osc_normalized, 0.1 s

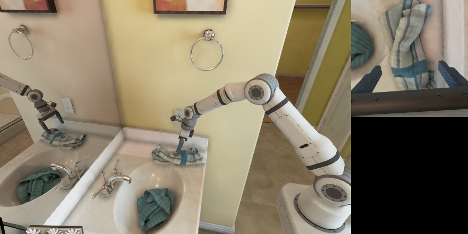R 657 -304 1000, 28 1 -96, 2 -100 0, 110. Camera 499 548 1694, 18 -84 -51, -98 -21 0

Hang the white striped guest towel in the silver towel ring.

[0.028, 0.006, -0.069, 0.001, -0.103, 0.022, -0.99]
